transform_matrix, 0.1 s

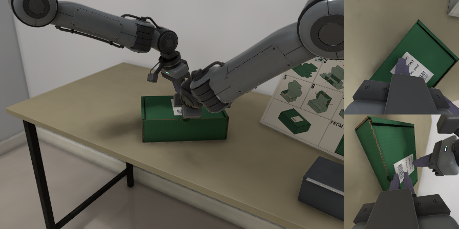R 304 94 112, 46 65 -60, 35 49 80, 14. L 379 190 100, 37 -5 -93, -10 -99 1, 0. Base. Camera -300 -517 522, 60 66 -45, 75 -66 2
right matrix: -0.813 0.351 0.464 0.304 0.582 0.489 0.650 0.094 0.001 0.799 -0.602 0.112; gripper: 0.014
left matrix: 0.922 -0.103 0.373 0.379 -0.090 -0.995 -0.053 0.190 0.376 0.015 -0.927 0.100; gripper: 0.000
base: 0.000 0.000 0.000

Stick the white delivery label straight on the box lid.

right matrix: -0.814 0.350 0.463 0.299 0.581 0.489 0.651 0.066 0.002 0.799 -0.601 0.131; gripper: 0.054
left matrix: 0.921 -0.103 0.376 0.369 -0.090 -0.995 -0.052 0.176 0.379 0.014 -0.925 0.108; gripper: 0.001
